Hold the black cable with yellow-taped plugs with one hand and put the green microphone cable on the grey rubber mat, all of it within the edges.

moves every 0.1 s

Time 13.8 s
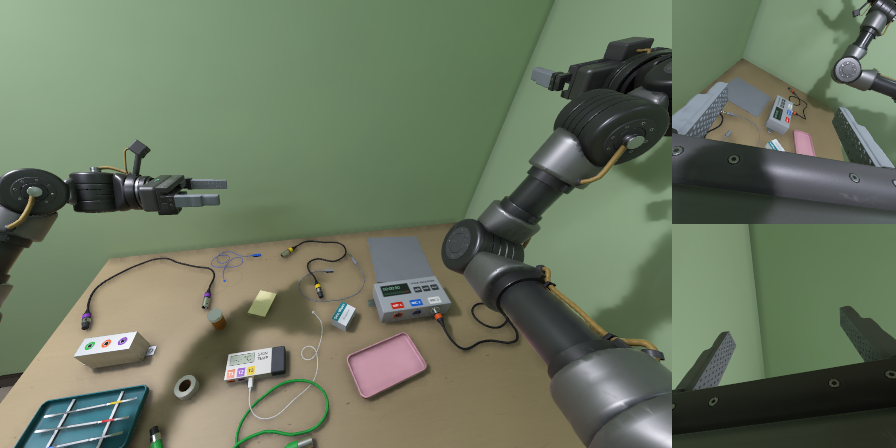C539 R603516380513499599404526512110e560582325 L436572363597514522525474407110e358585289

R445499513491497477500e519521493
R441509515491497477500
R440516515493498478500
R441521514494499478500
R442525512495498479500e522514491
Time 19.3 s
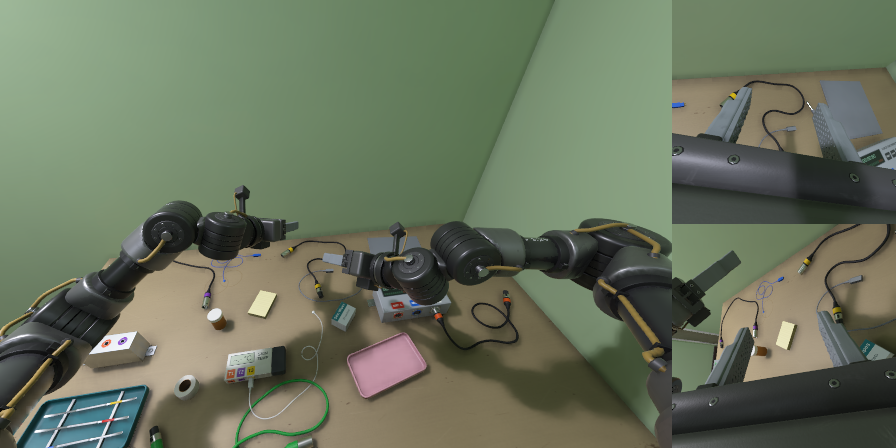C539 R496612346439550561577556531063e605574314 L462610379533553578594485471060e384600303

R494530460507488488500 L516524508496483508500
R493532459508489488496 L515524508496483507495
R492533457508489487500 L515527509496483507500
R492532457508489487495 L514531509496484507495
R493532458508489488500 L512540510496487506500
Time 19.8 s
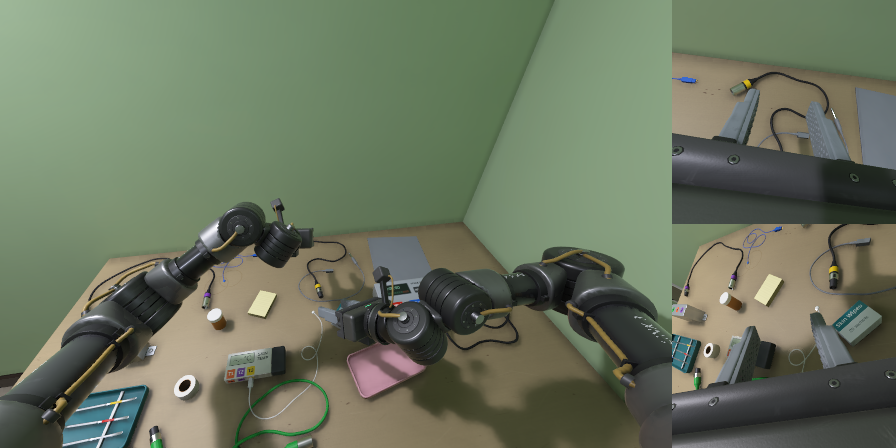C539 R492628324439556556578532553054e599589313 L470623383503560580600496499050e407601312

R494532459507490488495 L509547510497490505495
R494528464506491489500 L504543509499493503500
R494522470506492491500 L500536507
R494520473505493493496e502572443 L498530506499499500495
R495517476505494494500e500578426 L499524505
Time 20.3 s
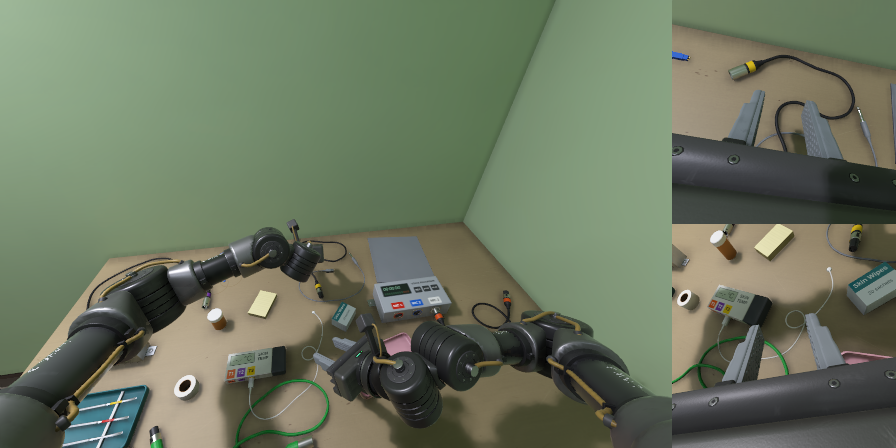C539 R489641308441561553573514566045e595616298 L472643387494562578600500508040e410598314

R497513481504495495500e492571420 L500514503500501500500
R498510484504496496500e480565410 L499509502
R496508485504496496500e463562397 L498508501
R497510486504496496495e444554384 L499508501
R498510486503497496500e423538374
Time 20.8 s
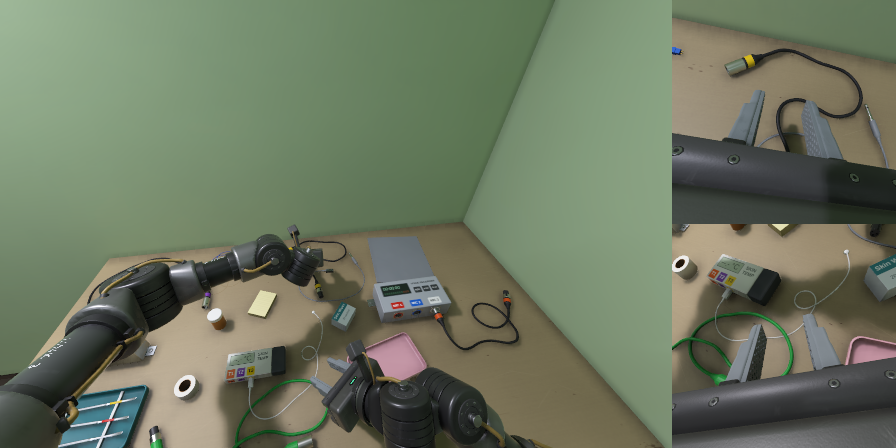C539 R487647300441562552568504573040e580648252 L471647389494561579600500507040e409597315

R501511487503498495500e411517381 L500502500
R502507491e434502422
R501503497e469497468
Re491498493
Re497499500 L502501501
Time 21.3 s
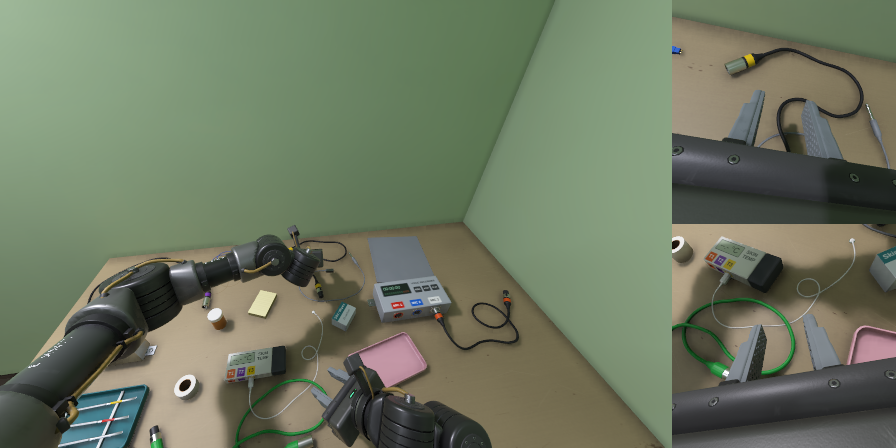C539 R487650297443563552567500574040e555652220 L471648389494561579600500507040e409597314

R500499500500500500500e499499501
Re499499501
hold
hold
R499505501500497500492e520502517 L500508504500500500493
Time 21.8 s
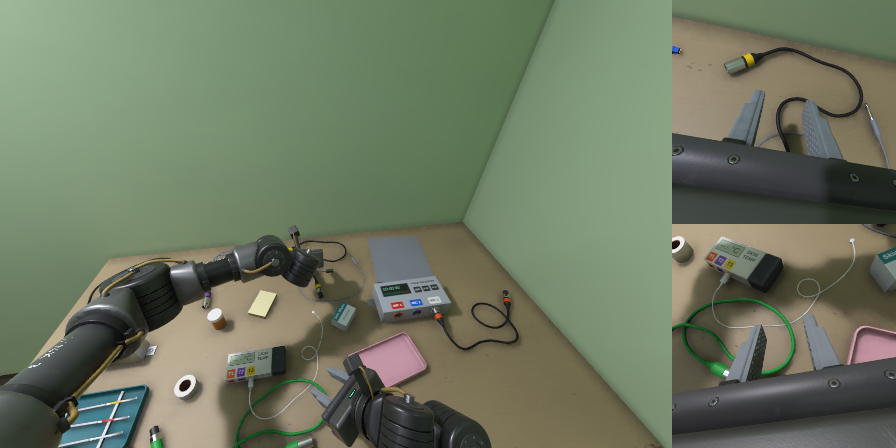C539 R487650297442563552567500574040e555652221 L472648389494561579600500507040e409597315

R498511502500493500484e539502534 L501517507500500500487
R499519503499488499500e547501543 L501527510
R499525503499485499496e539497537 L501532512500500500492
R499526502499486499500 L500529511
R498523501499488500500 L500523507
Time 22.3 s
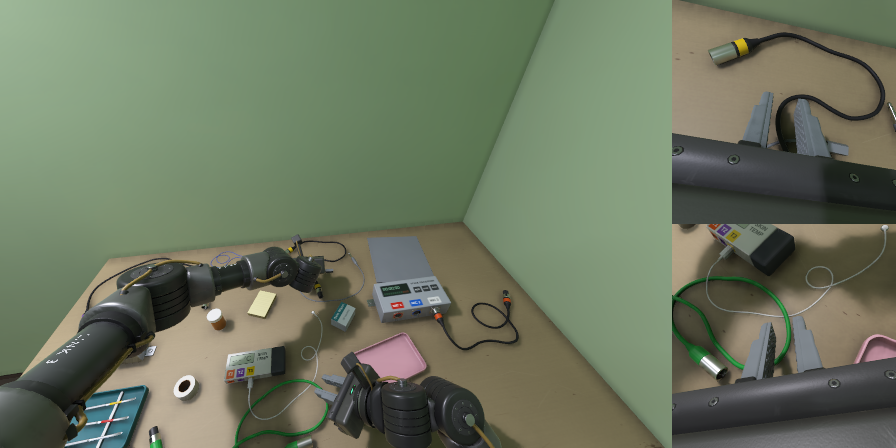C539 R486660298434565538550500586020e572651235 L472661394494561579600500507024e414597315

R499518500500491500500 L499517503
R500516500500495500500 L499514501
R500515500500498500500 L500512500
R499513500 L500510500
L500507499
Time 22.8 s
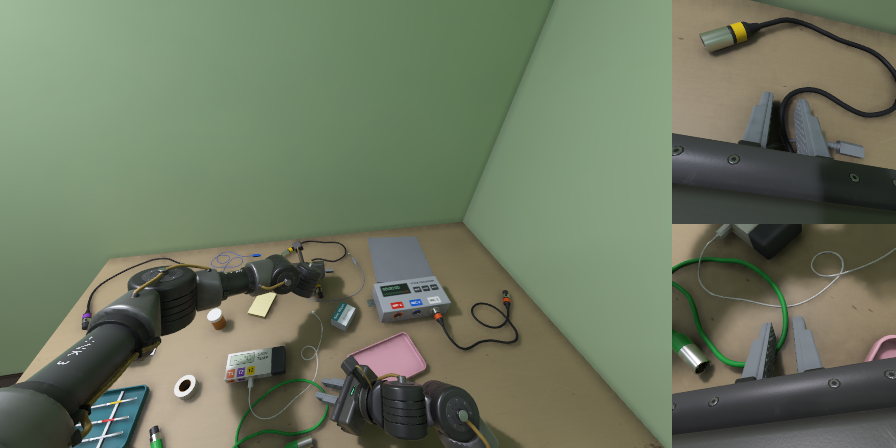C539 R486667299431564534544500590019e573651234 L472667395494561579600500507024e417599316

hold
hold
L500504500499500500476
hold
hold
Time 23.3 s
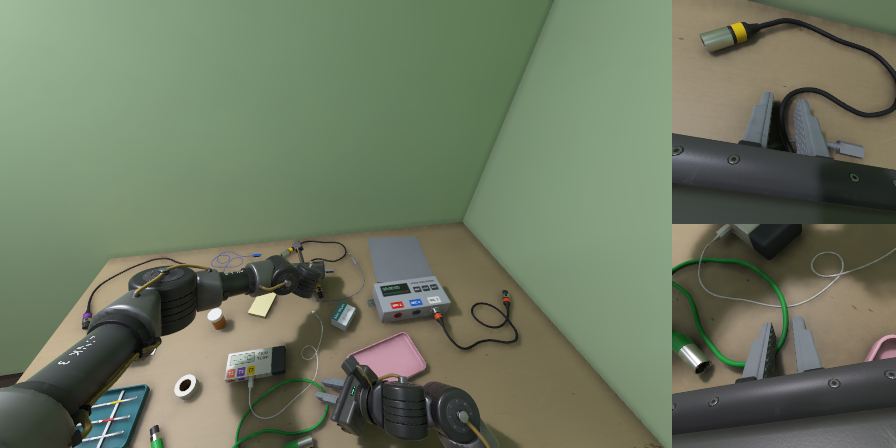C539 R486667299431564535545500589019e573651233 L472667395494561579600500507017e417599316

hold
hold
hold
hold
hold
R499503499
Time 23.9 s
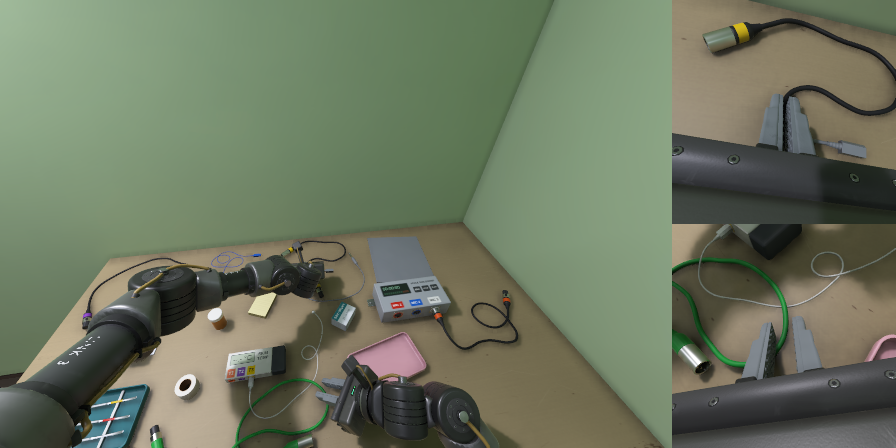C539 R486667299431564535545500589019e574651233 L471667395494561579600500508005e417599316

R500501499499499499481
hold
R500501500
hold
R501499501
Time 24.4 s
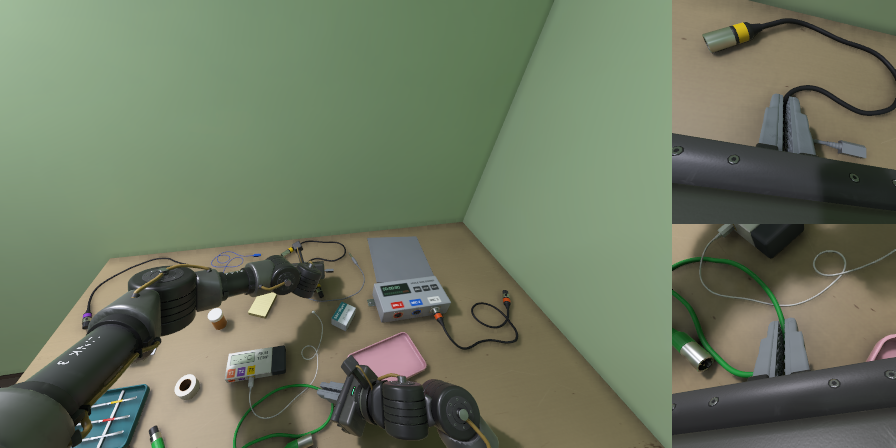C539 R486667299431564534544500590005e574651235 L472667395493561579600500508005e417599316

R508492497500499501500 L502500501
R516483493501498502500 L502497501
R519478491501497503500 L502496500
R517476492501495503500
R511474496501494503500
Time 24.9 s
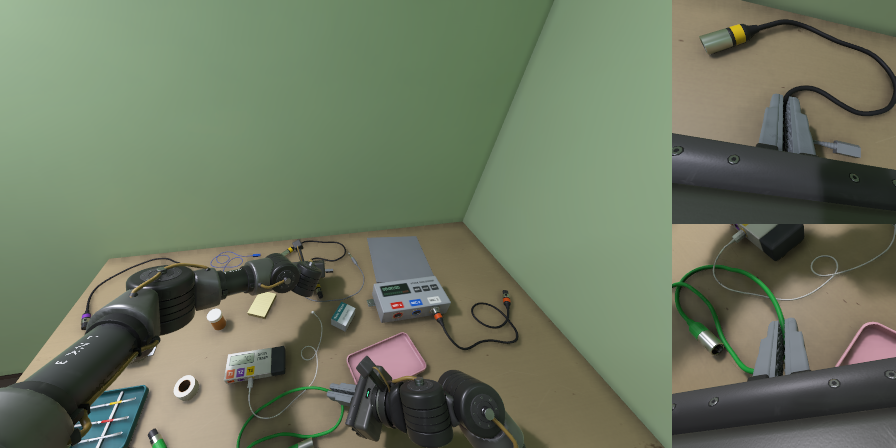C539 R492659295428562532541500591005e584648240 L472666394494561579600500507005e416598315

R506473500501493502500e525484549
R499471506500491501500e524476569
R493469512499488500500e520466585
R486466519499485499500e511453596 L500500501
R481465524499483499500e501444594
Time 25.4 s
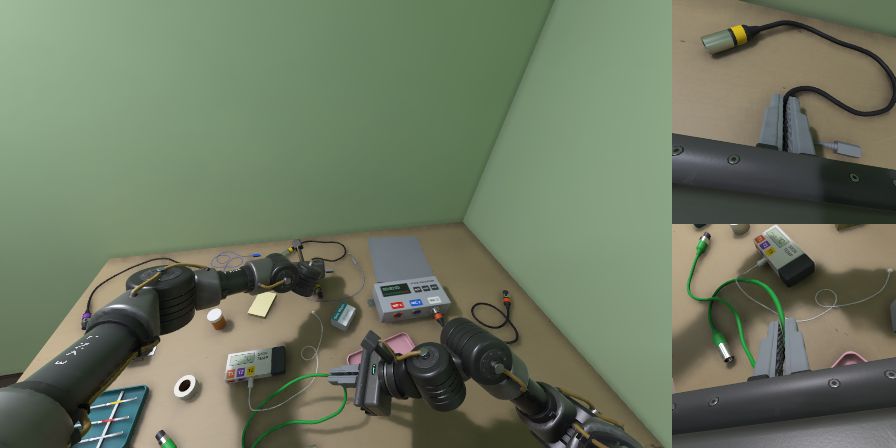C539 R491644299423560519524500597005e595635274 L472666395494561579600500507005e416598315

R477463527499482498500e491440586
R475461528499482497500e481441574
R474459526500485497500e476442561
R473457523500490498500e474444550
R474455517500496498500e475443543
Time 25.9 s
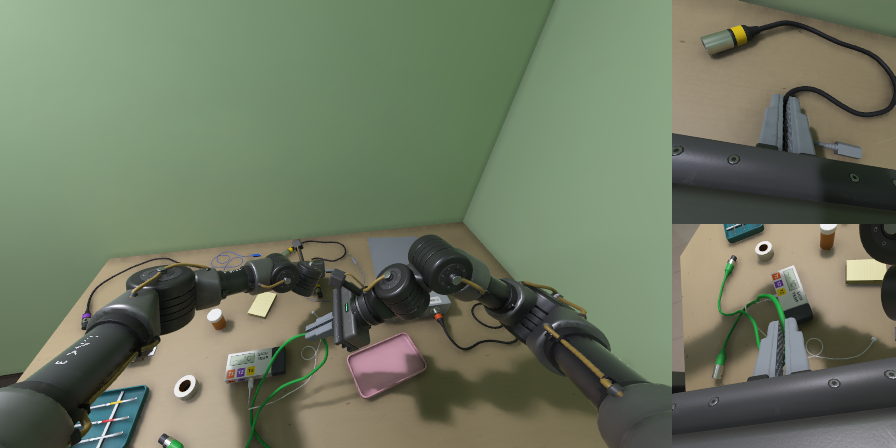C539 R479624312423563498498501600005e587605309 L472666395494561579600500507005e417598315

R476453510e476446535
R479451502501503499500e476447529
R482450494501506500500e478443523
R485450487500508500500e477441519
R486450482500508500500e477434516
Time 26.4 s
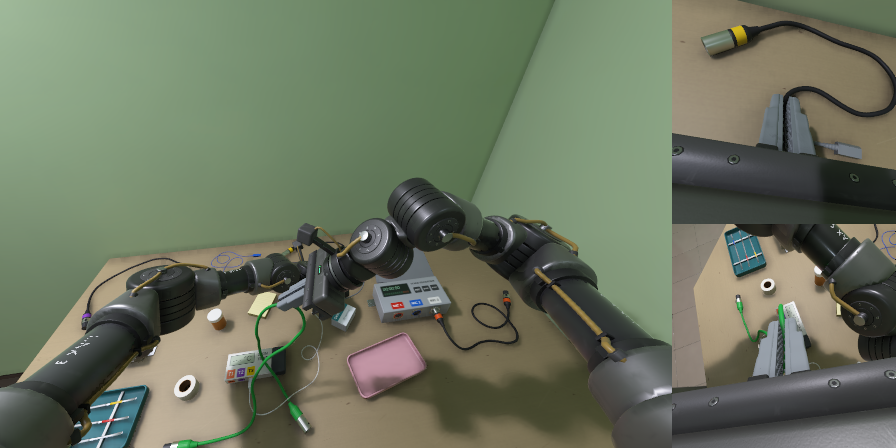C539 R469600312424565503505500600005e576577324 L472666395494561579600500507005e417598315

R488451479500506500500e478431511
R489452478500504500500e478433505
R489453478e478441500
R488453480500499500500e483443496
R489456482500494500500e493449493
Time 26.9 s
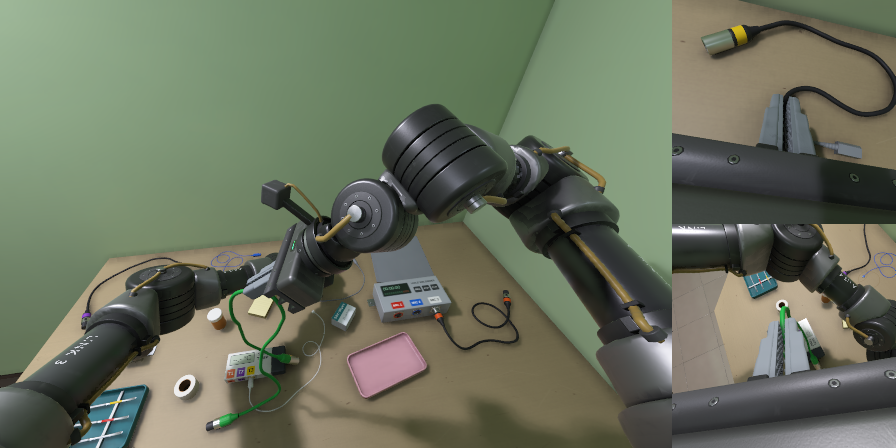C539 R463575302425565508511500599005e565544327 L472666395494561579600500507005e416598315

R491459485500490500500e499462493
R494461489499487500500
R496462492499487500500
R499463493500489500500
R502462494500491500500
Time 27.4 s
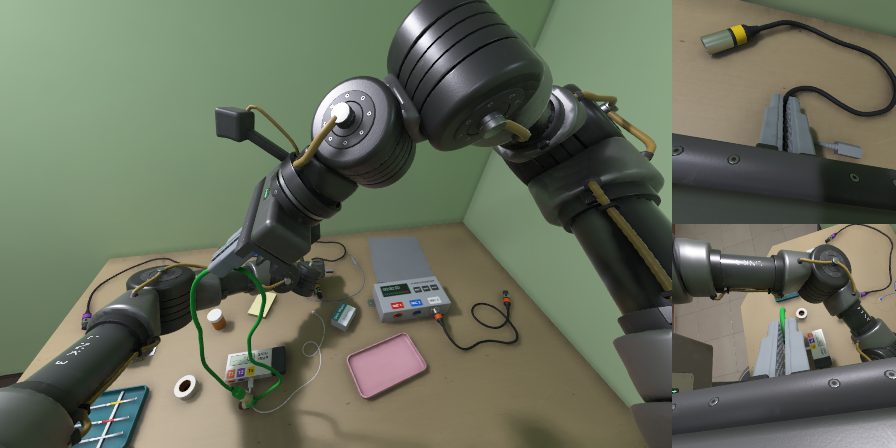C539 R460556297425566493491500600005e565530323 L472666394494561579600500507005e417598315

R507462496500493500500
R511463499500495500500
R514464502500497500500
R516464505
R517465506500499500500
